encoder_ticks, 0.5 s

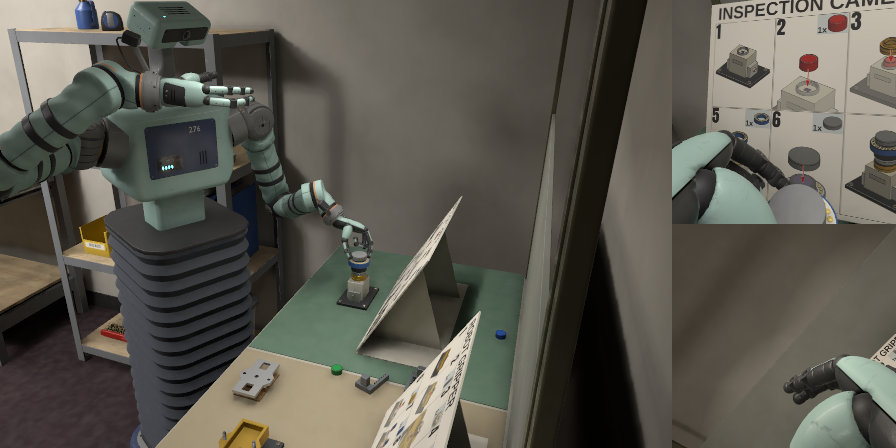R joints 70 64 -29 103 -87 45 -97, 492 -92 1461, -10 99 5, 97 11 -22, 81, tips 13 -10 103, 18 89 104, 3 90 105. L joints -8 20 -4 131 19 -92 116, 399 312 977, 55 -29 -79, -44 -90 3, 24, tips 15 -13 105, 14 -62 105, 5 -38 53. Torso joints 365. Base. Camera 1325 -565 1589, -70 60 -38, 65 76 0
2840,2777,1717,3219,1063,2559,946,81,13,-10,103,18,89,104,3,90,105,1952,2272,2003,3539,2264,1001,3371,24,15,-13,105,14,-62,105,5,-38,53,365,0,0,2048

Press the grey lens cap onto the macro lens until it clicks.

2840,2779,1718,3223,1062,2558,949,81,13,-10,103,18,89,104,3,90,105,1955,2268,2010,3548,2276,986,3368,6,16,-42,97,16,-38,97,6,-36,58,366,0,0,2048
